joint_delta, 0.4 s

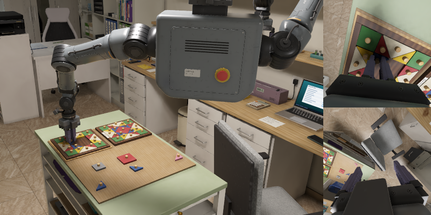R joints 140 29 -129 98 -75 40 149, 496 -219 531, 0 0 -100, 0 -100 0, 94. L joints 30 75 -73 63 -47 5 -44, 297 663 36, 0 0 -100, 85 -53 0, 18. Torso joints 708. Base. Camera -1138 -34 866, 91 15 -39, 17 -99 2

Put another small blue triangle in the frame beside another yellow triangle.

R500500500501500500500500 L495544509568494490526500 B500500500
